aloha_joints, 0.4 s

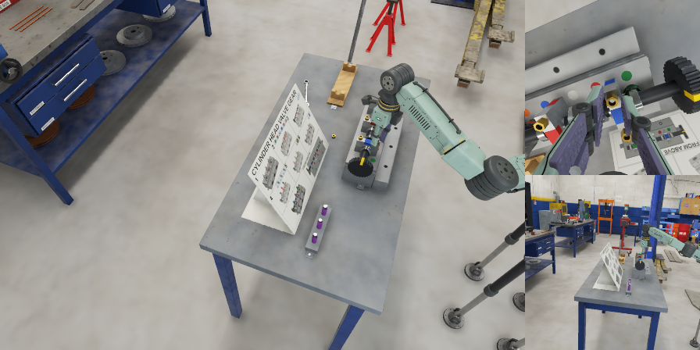R joints -68 106 73 83 -104 -108 167, 719 227 179, 0 1 -100, 10 99 1, 21. Torso joints 602. Base. Camera 499 1117 1107, 38 -47 -80, -80 -60 -3
[-1.186, 1.843, 1.281, 1.446, -1.811, -1.881, 2.907, 0.18, 0.602, 0.000, 0.000, 0.000]

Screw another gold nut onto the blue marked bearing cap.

[-1.194, 1.871, 1.312, 1.443, -1.841, -1.856, 2.418, 0.18, 0.603, 0.000, 0.000, 0.000]
